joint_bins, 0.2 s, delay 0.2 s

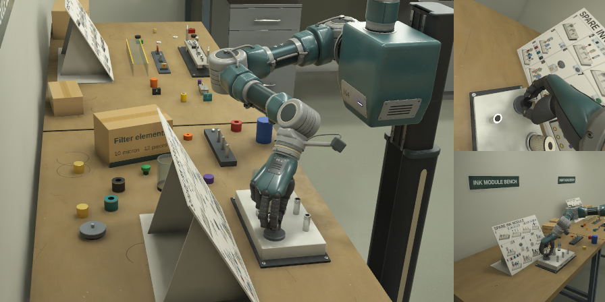R joints 81 -6 -92 98 -134 73 -112, 406 289 70, 1 2 -100, 75 67 2, 18, tips 15 31 124, 24 64 125, 7 64 125, -10 43 56, -22 42 51. Torso joints 660. Base. Camera 891 1407 803, -28 -86 -43, -95 29 5

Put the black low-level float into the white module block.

127 128 126 127 126 127 129 10 128 128 128 128 128 128 128 128 128 128 128 128 128 128 128 128 128 128 128
